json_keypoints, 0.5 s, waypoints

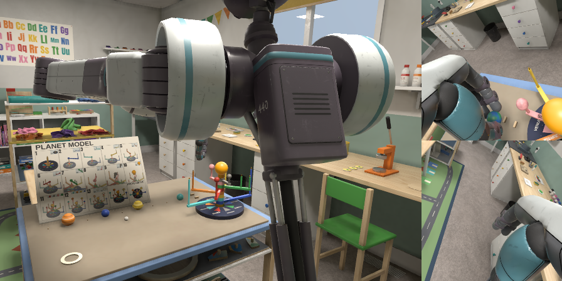R 884 -410 352, 1 0 -100, 100 0 1, 119, tips 21 -14 152, 30 130 154, 6 130 155. L 633 -6 231, 0 0 -100, -92 40 0, 15, tips 21 -37 153, 34 -73 155, 9 -73 154. Camera -546 316 536, 94 -29 -20, -29 -96 3
{"right": {"points": [883.4, -410.1, 472.2, 814.6, -410.1, 351.8, 953.6, -409.8, 352.6], "thumb": [21.3, -13.6, 151.9], "index": [29.9, 129.6, 153.6], "middle": [5.8, 130.3, 154.5]}, "left": {"points": [632.7, -6.8, 350.6, 617.0, 0.6, 230.5, 649.2, -13.3, 230.6], "thumb": [21.2, -37.2, 153.1], "index": [33.8, -72.7, 154.6], "middle": [9.3, -72.7, 154.2]}}

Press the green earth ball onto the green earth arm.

{"right": {"points": [883.2, -410.4, 471.5, 814.4, -410.4, 351.1, 953.4, -410.1, 351.9], "thumb": [21.2, -13.5, 151.9], "index": [30.0, 129.5, 153.6], "middle": [5.7, 130.2, 154.5]}, "left": {"points": [554.0, -118.0, 378.2, 545.7, -110.4, 258.3, 561.2, -123.4, 258.1], "thumb": [21.3, -41.6, 152.0], "index": [33.1, -70.6, 154.0], "middle": [9.1, -69.9, 153.1]}}
